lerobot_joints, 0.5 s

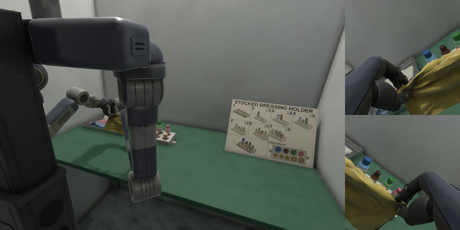R joints -39 2 -3 125 -36 -79 33, 427 -48 184, 37 0 -93, 93 0 37, 0, tips 15 42 123, 24 53 126, 6 57 123, -10 43 56, -22 41 51. L joints -16 -9 5 134 -10 -66 10, 429 163 184, 38 0 -93, -93 0 -38, 0, tips 17 -39 123, 24 -55 125, 6 -53 124, -10 -43 56, -22 -42 51. Torso joints 599. Base. Camera -318 -430 541, 89 29 -36, 32 -95 3
{"right_j1.pos": -38.9, "right_j2.pos": 2.4, "right_j3.pos": -3.4, "right_j4.pos": 124.5, "right_j5.pos": -36.1, "right_j6.pos": -78.9, "right_j7.pos": 33.5, "right_grip.pos": 0, "right_thumb_x.pos": 15.1, "right_thumb_y.pos": 41.7, "right_thumb_z.pos": 122.7, "right_index_x.pos": 24.4, "right_index_y.pos": 52.7, "right_index_z.pos": 125.9, "right_middle_x.pos": 6.3, "right_middle_y.pos": 57.4, "right_middle_z.pos": 123.4, "right_ring_x.pos": -10.5, "right_ring_y.pos": 43.1, "right_ring_z.pos": 55.9, "right_little_x.pos": -21.8, "right_little_y.pos": 41.4, "right_little_z.pos": 50.6, "left_j1.pos": -16.1, "left_j2.pos": -9.2, "left_j3.pos": 4.8, "left_j4.pos": 133.8, "left_j5.pos": -10.0, "left_j6.pos": -66.4, "left_j7.pos": 10.5, "left_grip.pos": 0, "left_thumb_x.pos": 16.7, "left_thumb_y.pos": -39.1, "left_thumb_z.pos": 123.2, "left_index_x.pos": 23.6, "left_index_y.pos": -54.5, "left_index_z.pos": 124.6, "left_middle_x.pos": 6.4, "left_middle_y.pos": -52.9, "left_middle_z.pos": 124.2, "left_ring_x.pos": -10.1, "left_ring_y.pos": -43.0, "left_ring_z.pos": 56.1, "left_little_x.pos": -22.0, "left_little_y.pos": -42.0, "left_little_z.pos": 51.2, "t1.pos": 599.2, "forward.pos": 0.0, "left.pos": 0.0, "turn_left.pos": 0.0}

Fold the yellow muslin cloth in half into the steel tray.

{"right_j1.pos": -44.8, "right_j2.pos": 13.2, "right_j3.pos": -8.6, "right_j4.pos": 112.7, "right_j5.pos": -42.3, "right_j6.pos": -84.5, "right_j7.pos": 41.8, "right_grip.pos": 0, "right_thumb_x.pos": 16.1, "right_thumb_y.pos": 49.6, "right_thumb_z.pos": 119.8, "right_index_x.pos": 22.2, "right_index_y.pos": 45.0, "right_index_z.pos": 122.9, "right_middle_x.pos": 6.2, "right_middle_y.pos": 55.2, "right_middle_z.pos": 122.4, "right_ring_x.pos": -10.7, "right_ring_y.pos": 43.4, "right_ring_z.pos": 55.6, "right_little_x.pos": -21.2, "right_little_y.pos": 41.1, "right_little_z.pos": 51.1, "left_j1.pos": -6.3, "left_j2.pos": -7.5, "left_j3.pos": 18.9, "left_j4.pos": 132.1, "left_j5.pos": 13.2, "left_j6.pos": -66.5, "left_j7.pos": -9.8, "left_grip.pos": 0, "left_thumb_x.pos": 16.6, "left_thumb_y.pos": -47.4, "left_thumb_z.pos": 120.4, "left_index_x.pos": 22.5, "left_index_y.pos": -49.7, "left_index_z.pos": 122.7, "left_middle_x.pos": 5.7, "left_middle_y.pos": -49.8, "left_middle_z.pos": 121.9, "left_ring_x.pos": -9.8, "left_ring_y.pos": -42.8, "left_ring_z.pos": 56.3, "left_little_x.pos": -21.7, "left_little_y.pos": -41.9, "left_little_z.pos": 51.2, "t1.pos": 599.2, "forward.pos": 0.0, "left.pos": 0.1, "turn_left.pos": 0.0}
